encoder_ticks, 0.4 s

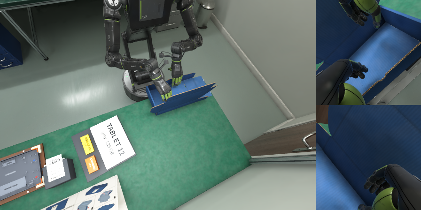R joints 41 18 -37 98 23 -73 21, 580 -71 917, 18 6 -98, 92 34 19, 31, tips 15 24 125, 21 70 125, 4 70 126, -12 71 122, -28 72 109. L joints 43 18 -53 109 26 -100 50, 451 39 882, -16 2 -99, -98 14 16, 96, tips 16 21 119, 21 -106 124, 4 -97 127, -12 -107 122, -28 -104 103. Torso joints 430. Base. Camera 917 -349 1740, -32 23 -92, 37 92 10
2509,2254,1626,3161,2310,1212,2288,31,15,24,125,21,70,125,4,70,126,-12,71,122,-28,72,109,2537,2254,1448,3293,2343,910,2622,96,16,21,119,21,-106,124,4,-97,127,-12,-107,122,-28,-104,103,430,0,0,2048

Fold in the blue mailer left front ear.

2512,2215,1584,3077,2335,1196,2256,32,15,24,124,22,70,125,4,70,125,-12,71,122,-28,72,109,2533,2361,1525,3402,2477,864,2540,96,15,13,123,21,-106,124,4,-106,125,-13,-107,122,-28,-105,102,430,0,0,2048
